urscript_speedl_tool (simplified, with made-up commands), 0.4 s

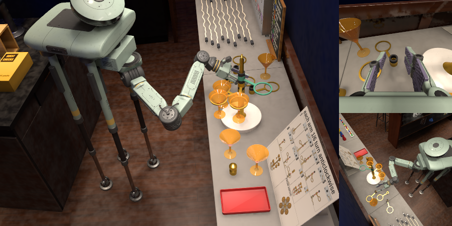R 232 1254 1464, 86 45 -24, -27 0 -96, 47. Base. Camera 2209, -9 70 71, 99 12 0

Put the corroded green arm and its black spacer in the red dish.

speedl(in_tool([0.163, 0.068, -0.147, 0.02, -0.13, -0.02]), a=5)
rq_move(154)
set_base([0.000, 0.000, 0.000])
